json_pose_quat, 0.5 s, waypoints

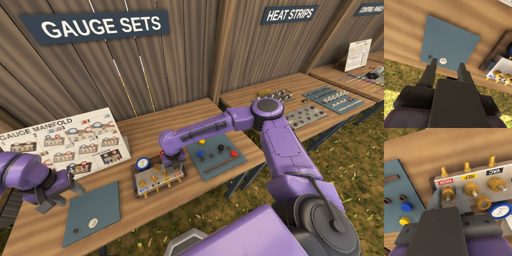R 422 -75 67, 0 0 -100, 0 100 0, 36. L 427 305 143, 0 0 -100, 19 -98 0, 50. Base. Camera 124 -32 645, 64 -28 -72, -40 -92 0
{"right": {"position": [0.422, -0.075, 0.067], "rotation": [0.001, -0.001, -1.000, 0.000], "gripper": 0.036}, "left": {"position": [0.427, 0.305, 0.143], "rotation": [0.002, -0.995, -0.098, 0.001], "gripper": 0.050}, "base": [0.000, 0.000, 0.000]}

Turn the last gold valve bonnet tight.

{"right": {"position": [0.422, -0.076, 0.067], "rotation": [0.001, 0.555, -0.832, 0.001]}}
